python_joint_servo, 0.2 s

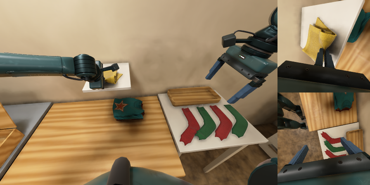R joints 138 79 -114 116 -66 96 -51, 362 -326 1216, 9 20 -97, 100 0 10, 108. L joints 110 31 -113 105 -124 63 -5, 586 107 1137, 71 -2 -70, -70 2 -71, 7. Torso joints 498. Base. Head -8 40. Camera 113 -12 1435, 76 -11 -64, -14 -99 0
right.servo_j([2.417, 1.380, -1.994, 2.032, -1.146, 1.667, -0.892])
right.gripper.move(0.108)
left.servo_j([1.916, 0.542, -1.967, 1.825, -2.161, 1.095, -0.082])
left.gripper.move(0.007)
torso.move(0.498)
base.move(0.000, 0.000, 0.000)
head.move(-0.139, 0.700)

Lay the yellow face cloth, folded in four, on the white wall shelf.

right.servo_j([2.416, 1.379, -1.994, 2.031, -1.146, 1.667, -0.892])
left.servo_j([1.903, 0.543, -1.972, 1.831, -2.170, 1.094, -0.074])
left.gripper.move(0.004)
head.move(-0.137, 0.702)
